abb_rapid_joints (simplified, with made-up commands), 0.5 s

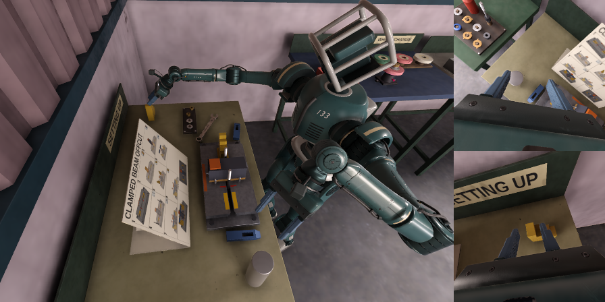R joints 64 52 -46 50 -119 51 5, 672 -564 135, 69 -15 -71, -23 -97 -1, 42. L joints 113 66 -80 109 -101 96 54, 490 342 363, 56 14 -81, 24 -97 0, 74. Torso joints 467. Base. Camera 712 516 896, -29 -60 -75, -92 38 5
T_ROB_R: MoveAbsJ [63.5,52.3,-46.2,50.4,-119.3,51.3,4.6], v10, fine, tool0;
T_ROB_R: g_MoveTo 42.3;
T_ROB_L: MoveAbsJ [113.3,65.6,-80.3,109.2,-100.6,96.3,54.3], v10, fine, tool0;
T_ROB_L: g_MoveTo 74.5;
Set_torso [467.2];
Set_base [0.0,0.0,0.0];

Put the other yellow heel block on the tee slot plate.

T_ROB_R: MoveAbsJ [63.5,48.7,-46.6,43.9,-119.5,47.1,1.8], v60, fine, tool0;
T_ROB_R: g_MoveTo 40.6;
Set_base [0.1,0.2,0.0];
